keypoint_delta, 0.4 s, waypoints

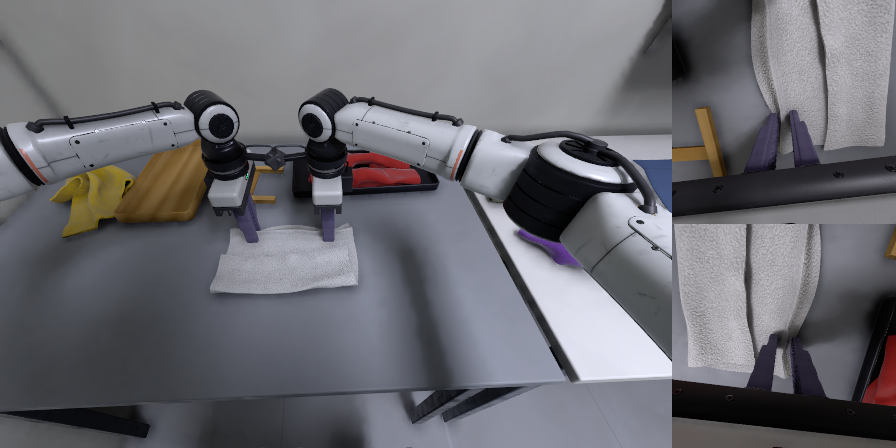R -16 450 385, 0 100 0, -4 0 100, 20. L -179 450 381, 0 100 0, 4 0 -100, 17. Base. Head 0 48. Camera 466, 0 74 67, 100 0 0

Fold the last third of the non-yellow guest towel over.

R501502500499500506500500494 L500503500498500505498500496 B500500500
